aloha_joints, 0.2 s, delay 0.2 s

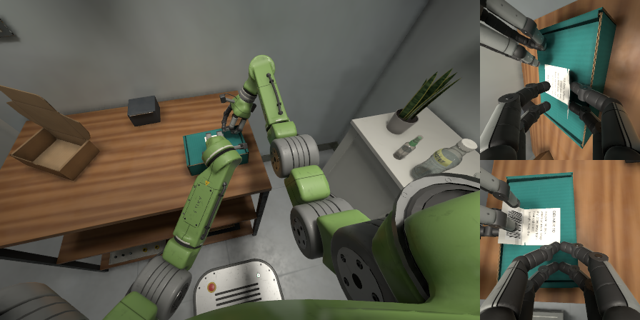R joints 0 31 48 25 78 -133 54, 632 -84 896, -5 47 -88, 100 5 -3, 0, tips 19 -6 146, 18 7 146, -18 4 146, -18 -9 146. L joints -39 -21 64 77 3 -101 65, 542 -22 907, 71 3 -71, -71 -2 -71, 30, tips 19 23 147, 18 -23 146, -18 -23 146, -18 23 147. Torso joints 634. Base. Head -12 56. Camera 101 -15 1469, 54 -12 -83, -21 -98 0
[-0.673, -0.367, 1.109, 1.352, 0.058, -1.754, 1.142, 0.24, 0.019, 0.023, 0.147, 0.018, -0.023, 0.146, -0.018, -0.023, 0.146, -0.018, 0.023, 0.147, 0.007, 0.541, 0.840, 0.433, 1.365, -2.327, 0.944, 0.00, 0.019, -0.006, 0.146, 0.018, 0.007, 0.146, -0.018, 0.004, 0.146, -0.018, -0.009, 0.146, 0.634, 0.000, 0.000, 0.000, -0.214, 0.980]

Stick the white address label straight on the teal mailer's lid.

[-0.674, -0.367, 1.108, 1.353, 0.054, -1.753, 1.142, 0.16, 0.019, 0.016, 0.147, 0.018, -0.019, 0.146, -0.018, -0.019, 0.146, -0.018, 0.018, 0.147, 0.007, 0.541, 0.832, 0.434, 1.361, -2.322, 0.938, 0.00, 0.019, -0.003, 0.144, 0.018, 0.003, 0.144, -0.018, 0.002, 0.145, -0.018, -0.004, 0.144, 0.634, 0.000, 0.000, 0.000, -0.214, 0.980]
